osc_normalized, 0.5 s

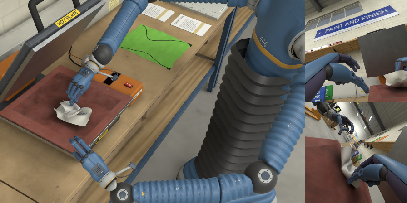R 929 21 993, 46 20 -86, 55 70 46, 0, tips 17 32 144, 15 49 142, 6 36 72, -9 34 62. L 942 293 1037, 35 -91 -23, -49 3 -87, 56, tips 15 -6 144, 23 -77 143, 6 -77 142, -9 -31 71. Camera 1073 1242 2157, -27 -68 -68, -95 28 11

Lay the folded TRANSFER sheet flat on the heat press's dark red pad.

[-0.008, 0.000, 0.000, -0.092, 0.085, 0.031, 0.98, -0.003, -0.041, 0.001, -0.001, 0.064, 0.008, -0.001, 0.001, 0.036, 0.000, -0.012, 0.046, 0.000, 0.000, 0.000, 0.000, 0.000, 0.000, 0.03, 0.000, 0.000, 0.000, 0.000, 0.000, 0.000, 0.000, 0.000, 0.000, 0.000, 0.000, 0.000]
